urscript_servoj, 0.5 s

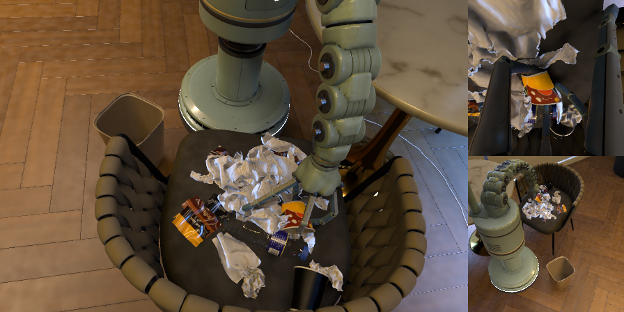R joints 2 35 2 8 -3 11 -2, 631 -59 472, 16 -6 -98, 99 1 16, 56, tips 0 -36 191, 135 -44 169, 15 21 191, -23 32 191, -135 -44 169. Torso joints 45. Camera 889 -390 1248, -50 24 -83, 31 95 9
servoj([0.0268, 0.6100, 0.0278, 0.1399, -0.0598, 0.1955, -0.0352])
rq_move(177)
set_thumb([0.000, -0.036, 0.191])
set_index([0.135, -0.044, 0.169])
set_middle([0.015, 0.021, 0.191])
set_ring([-0.023, 0.032, 0.191])
set_little([-0.135, -0.044, 0.169])
set_torso([0.045])

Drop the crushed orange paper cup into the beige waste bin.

servoj([0.0155, 0.5952, 0.0296, 0.1505, -0.0648, 0.1961, -0.0243])
rq_move(198)
set_thumb([0.000, -0.029, 0.191])
set_index([0.132, -0.042, 0.171])
set_middle([0.017, 0.024, 0.191])
set_ring([-0.020, 0.027, 0.191])
set_little([-0.131, -0.043, 0.172])
